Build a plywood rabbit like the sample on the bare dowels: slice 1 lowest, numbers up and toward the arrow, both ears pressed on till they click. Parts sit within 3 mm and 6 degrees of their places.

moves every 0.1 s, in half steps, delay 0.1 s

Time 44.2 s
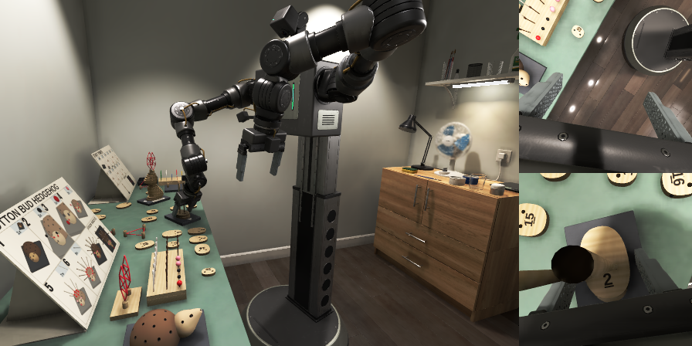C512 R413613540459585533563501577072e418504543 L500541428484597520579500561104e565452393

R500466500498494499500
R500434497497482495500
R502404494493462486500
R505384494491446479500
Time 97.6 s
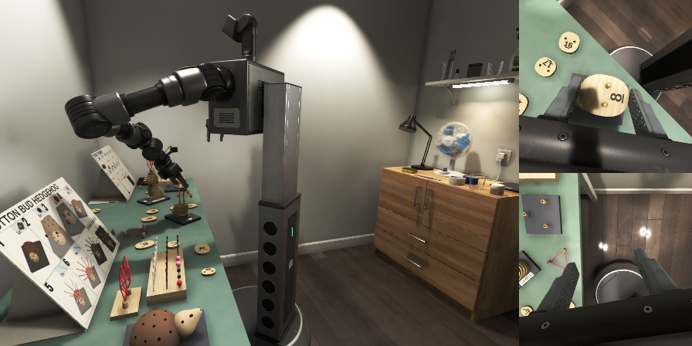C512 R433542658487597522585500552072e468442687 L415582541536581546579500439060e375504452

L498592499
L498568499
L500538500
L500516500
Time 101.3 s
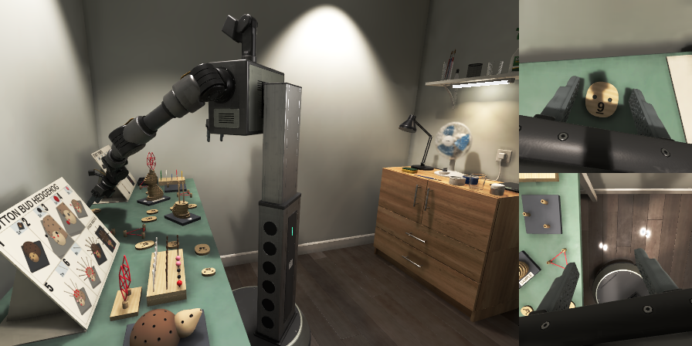C512 R433542658487597522585500552072e468442687 L301609556436577500500500600064e376527505

hold
L502502501
hold
hold
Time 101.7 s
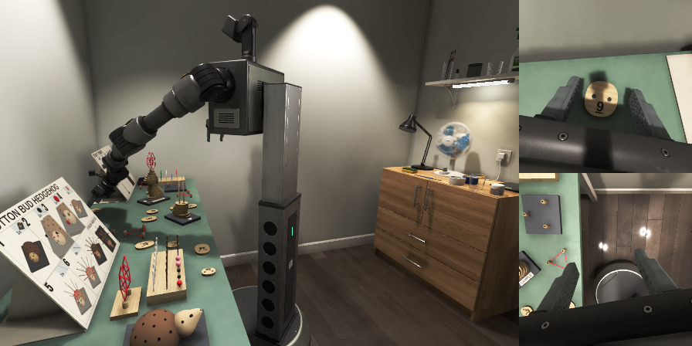C512 R433542658487597522585500552072e468443687 L301610556436577500500500600064e376527505

hold
L500520500
L500538500
L502538501502500501500
L500524500502500501472
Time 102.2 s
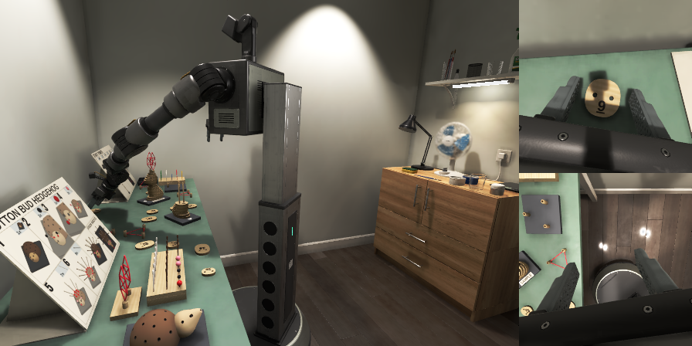C512 R433542658487597522585500552072e468443687 L301614556436577500500500600064e378528508

L501512498
hold
hold
L503498500499500502490
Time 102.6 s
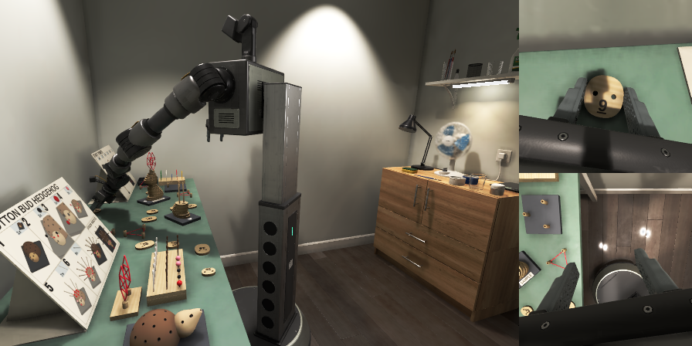C512 R433542658487597522585500552072e468442687 L301617556436577500500500600047e379530510

L517482504500500500490
L536464510
L565448516
L594440522500502500500
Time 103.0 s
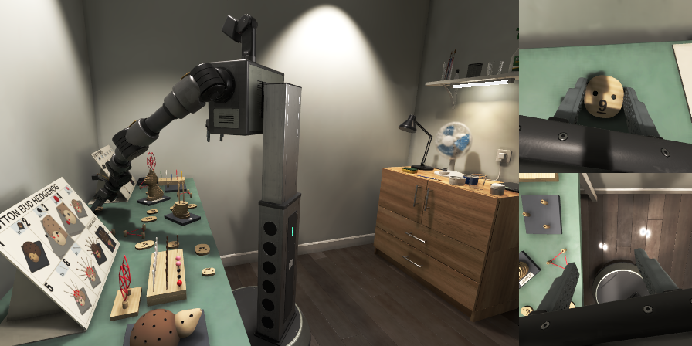C512 R433542658487597522585500552072e468443687 L304614557436576500500500600047e378529505

L609438529500512500500
L614442533500526500500
L617448535500542500500
L617452538500554500500
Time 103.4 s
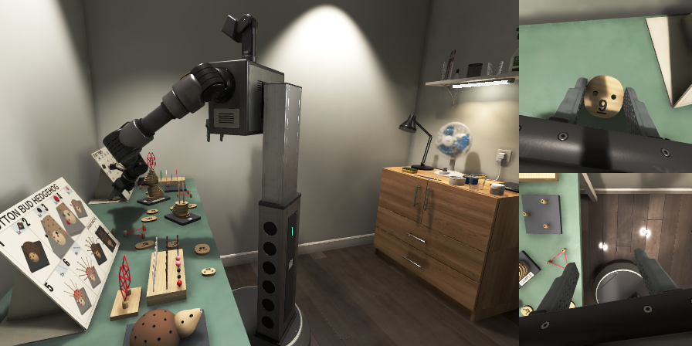C512 R433542658487597522585500552072e468443687 L326601562436576507510500600047e377529491

L620454538498562499500
L621454539498566499500
L624454539500568500500
L627456539501568498500
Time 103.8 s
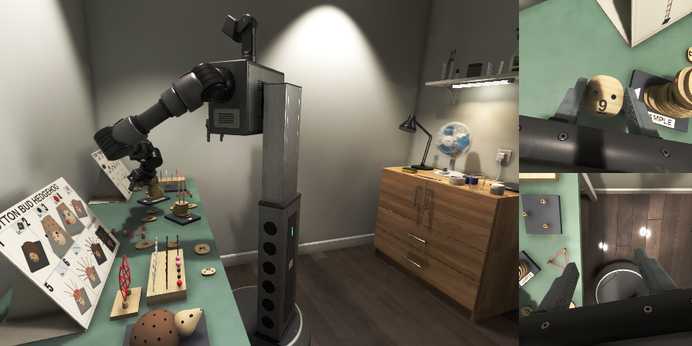C512 R433542658487597522585500552072e468443687 L351591570444576532550501587047e375525482

L625456537501564498500
L622458535501556498500
L602466528500544500500
L576476522498530499500
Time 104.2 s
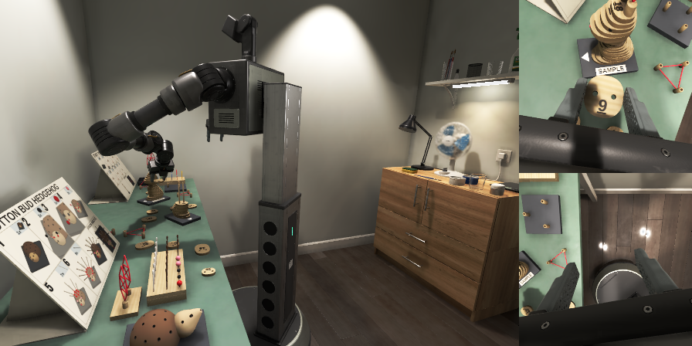C512 R433542658487597522585500552072e468443687 L377582577463576553582500557047e373521479

L539488512498516499500
L513496503
hold
hold
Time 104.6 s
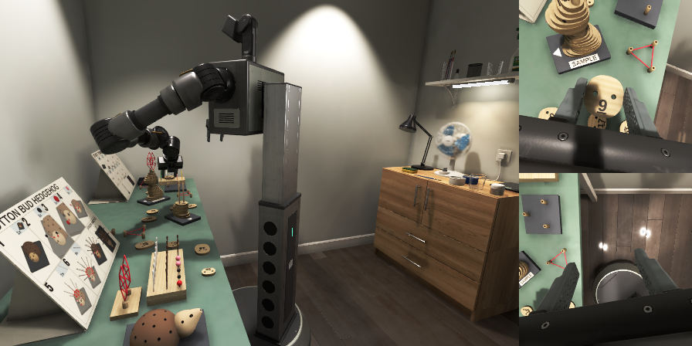C512 R433542658487597522585500552072e468443687 L387579580471577558590500544047e372521482

L500498500
hold
B500500504
B500500510
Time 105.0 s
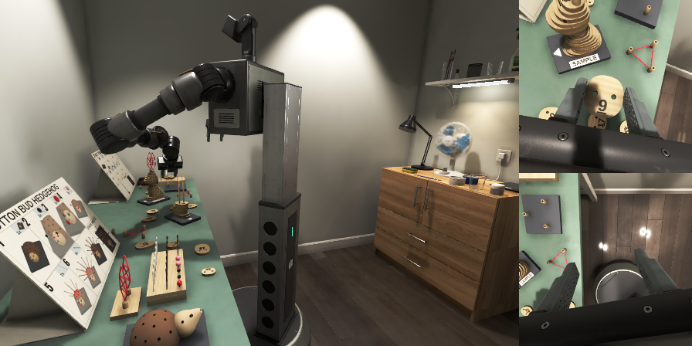C512 R433542658487597522585500552072e468442687 L387579580471577558590500544047e372521483

B500500518
B500500526
L500500497 B500500533
R497500497 L500500497 B500500539
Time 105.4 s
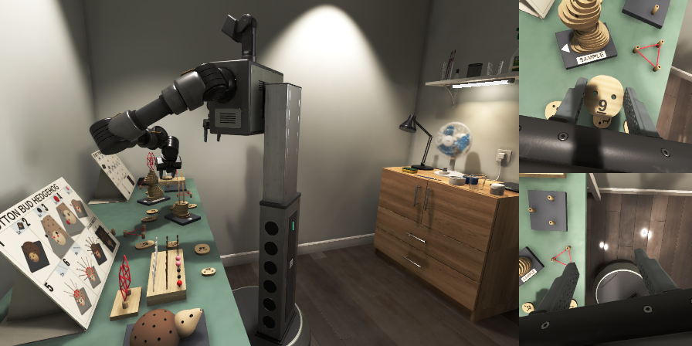C512 R428542655486597521583500556072e461443685 L385579575469577556587500549047e376520476

L500500497 B500500546
B500500553
B501500558
R500498497 B501500562
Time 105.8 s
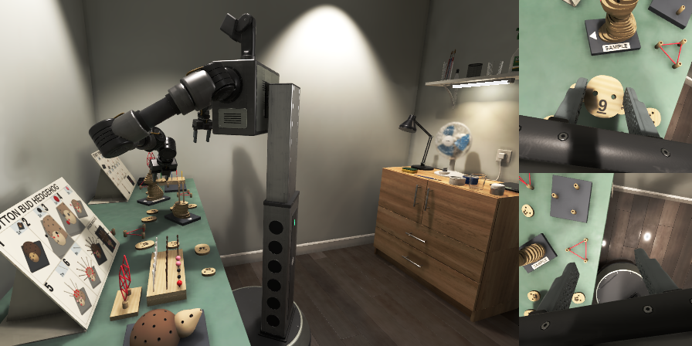C512 R413542644483597519574500567072e442443678 L382579558461577551580500560047e386520460

B501500569
B501500573
L501500498502498501500 B501500576
B501500579
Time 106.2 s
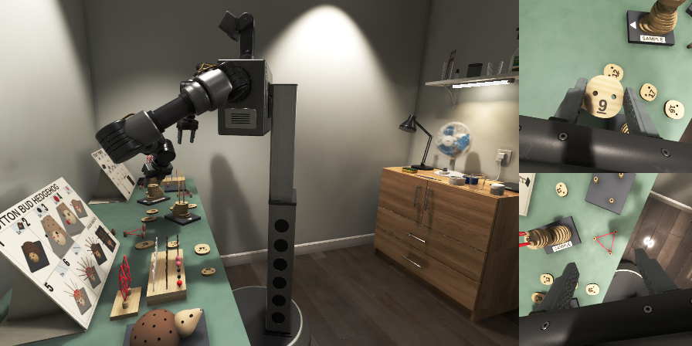C512 R395542624480597515559500581072e416443664 L382579535452577542566500575047e406521438

B501500580
R501500498 B501500583
B501500585
L501500498 B501500583
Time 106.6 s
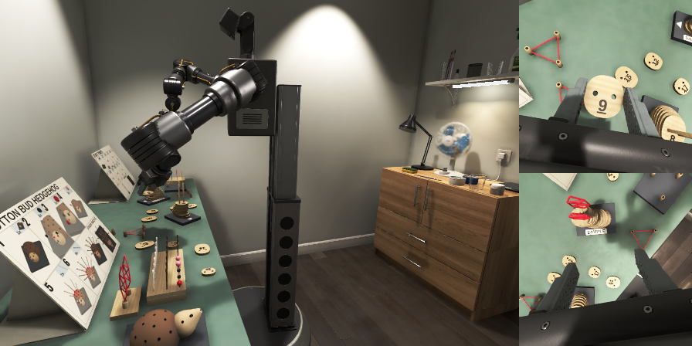C512 R379542596477597510538500593072e390443640 L388579506442576529545500589047e435521419

B501499584
B501499584
B501499582
B501499578
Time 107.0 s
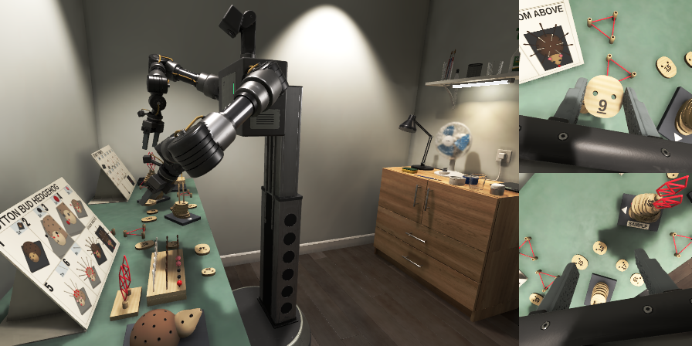C512 R369542564475597504513500599072e369443609 L401579479437576514521500598047e469521406

B501499576
B502499573
B502499568
B501499565
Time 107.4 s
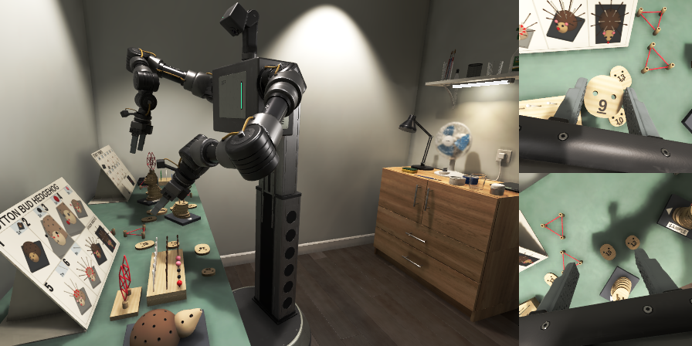C512 R369542534475597498491500600072e358443578 L418579458435576499499500600047e501521403

B500499559
R500498503 B501499552
L500498503 B501499545
B501499539
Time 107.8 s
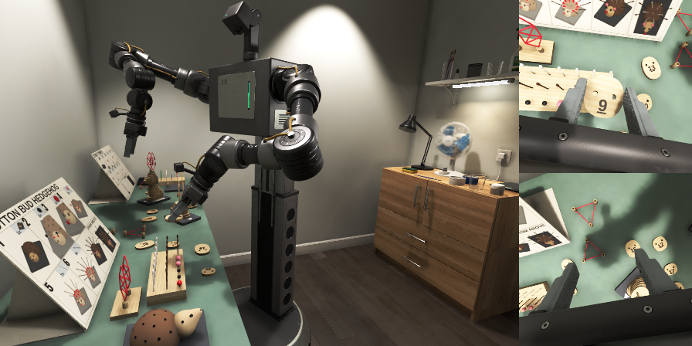C512 R373542510475597493473500596072e354443551 L435579445436576487481500598047e526521405

B501499534
R500500503 L497500500 B501499526
R500500503 B500499519
B500499511
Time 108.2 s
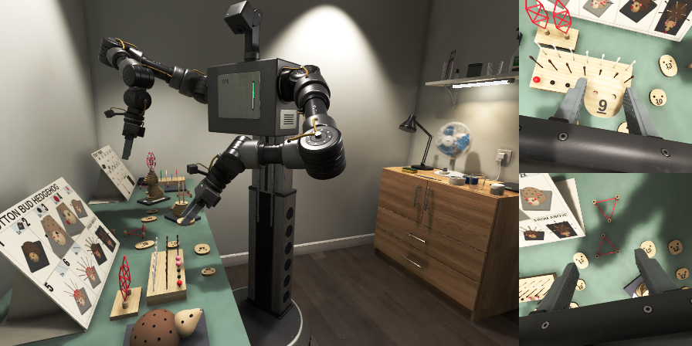C512 R376542497476597491463500593072e354442537 L445579439438576481471500596047e540521408

L500498503500502500500 B500499502
B500499492
L497500500 B497499480
R497500503 B495499467
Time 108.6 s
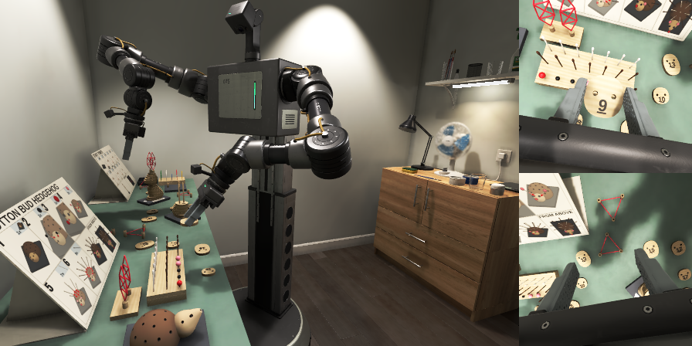C512 R377541496476597491462500592072e354443535 L447579438438576481470500596047e542521409

B493499454
L499498504 B491499444
R499500504 B489499436
R500500503 B488500428
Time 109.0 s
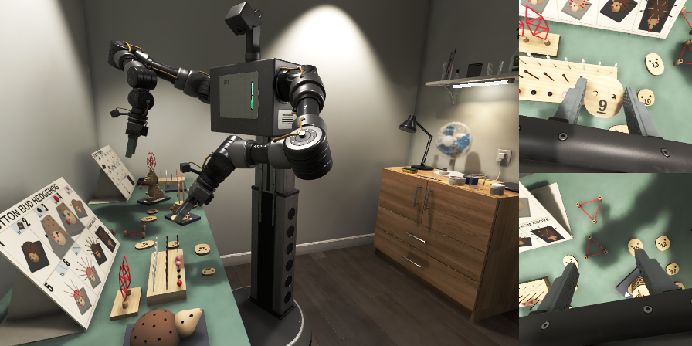C512 R374542513475597493473500596072e356443554 L436579447436576488482500598047e528521407

L499500502 B487500420
B486500417
R500500503 B485500416
B485500415
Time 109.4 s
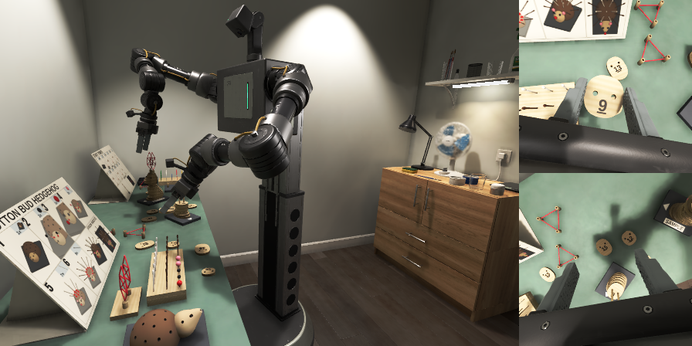C512 R373542544475597499493500600072e364443588 L420579467435576502502500600047e501521408

B486500417
B487500422
B488500429
L501500498 B489499438
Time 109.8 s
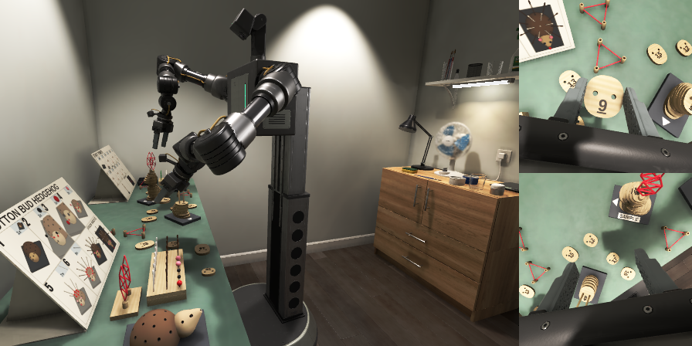C512 R381542577475597504516500599072e382443622 L409579491437576516525500597047e474521416

B490499448
L503498497 B493499459
R501498496 B495499471
L498500496 B497499485
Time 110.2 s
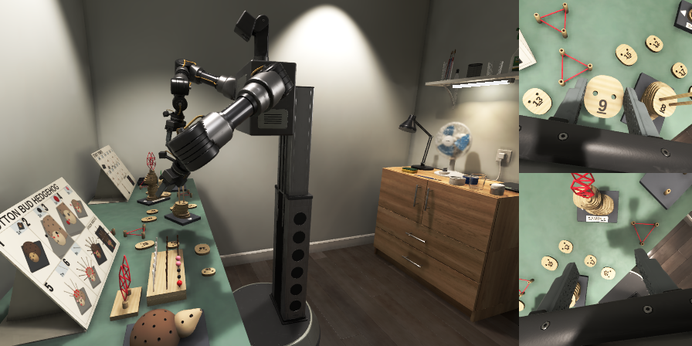C512 R390542597476597508531500595072e397443642 L405579508440576526539500592047e457521424

R497500495 L498502496
hold
hold
hold
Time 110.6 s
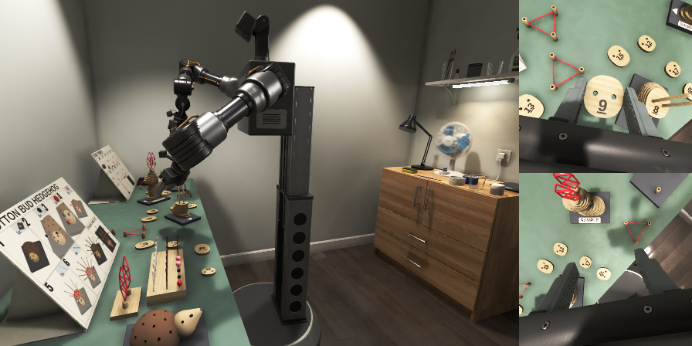C512 R391542600476597509534500594072e400443645 L404579511441576527542500591047e455521425

hold
hold
hold
L500498503 B500500500
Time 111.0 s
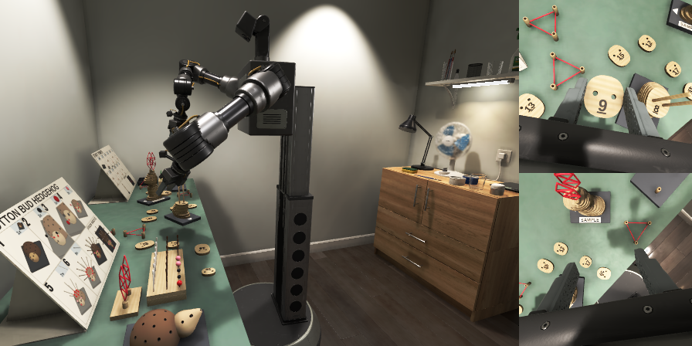C512 R391542600476597509534500594072e400443644 L404579511441576527542500591047e455521425

L507490519500506500500
L518478541498516499500
L530468557498524499500
L538466563498528499500
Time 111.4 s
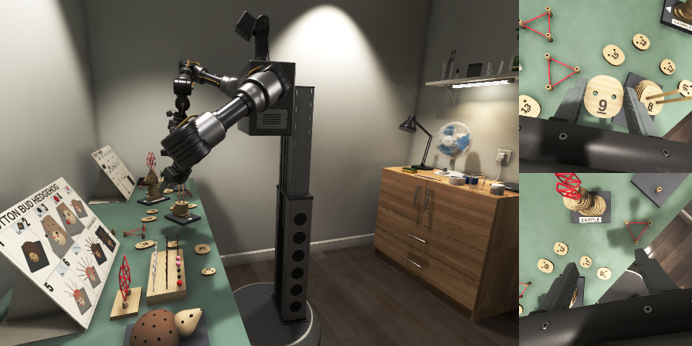C512 R391541600476597509533500594072e400443644 L406577515443576530546500589047e452520427

L535476555500524500500
L525490542501516498500
L513498522501508498500
hold
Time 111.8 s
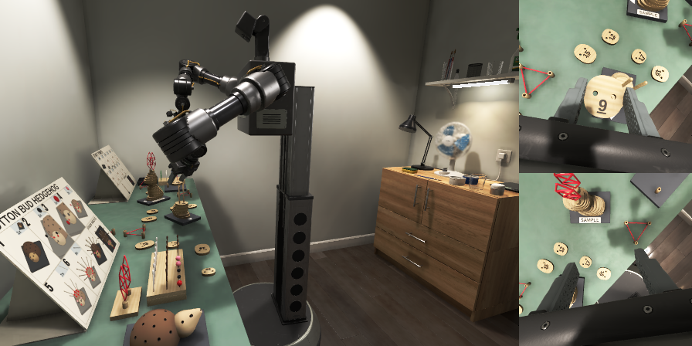C512 R391542600476597509534500594072e400443644 L413572526449577539560500580047e445518433

hold
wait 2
L500498500
hold
hold
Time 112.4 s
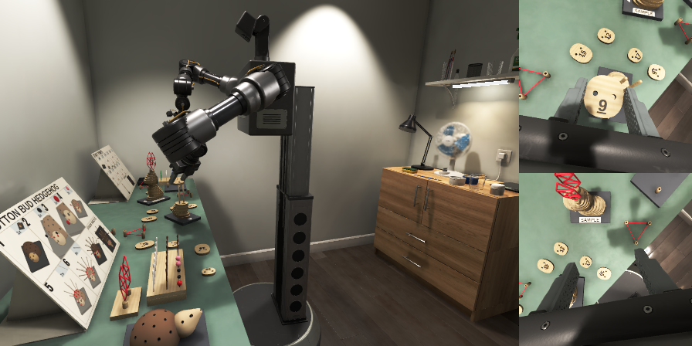C512 R391542600476597509534500594072e400443644 L413572527449577540561500579047e445518434

hold
L498502537499502502500
L496504573
L498508571
